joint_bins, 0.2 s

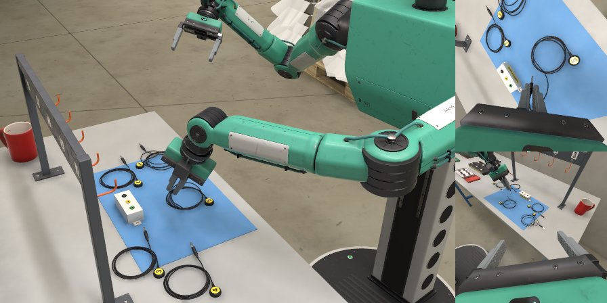R joints -28 48 70 118 -78 89 -49, 366 -571 1094, 70 42 -58, 63 -74 23, 110. L joints 81 1 -88 68 -101 60 -79, 678 -182 937, 21 -41 -88, -50 73 -46, 7. Torso joints 640. Camera 1150 673 1615, -51 -69 -51, -80 59 0

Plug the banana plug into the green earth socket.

128 128 128 128 128 128 128 255 132 130 123 127 121 125 109 0 128
